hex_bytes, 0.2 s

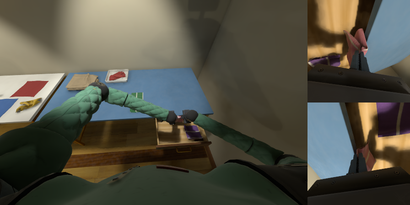R 270 835 478, -3 88 46, 6 47 -88, 3. L 175 836 471, 26 85 46, -6 -46 88, 3. Base. Camera 1668, 0 79 61, 100 0 0

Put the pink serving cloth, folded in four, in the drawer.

8048C9820800800800FFF80673C81B800800800FFF800800800
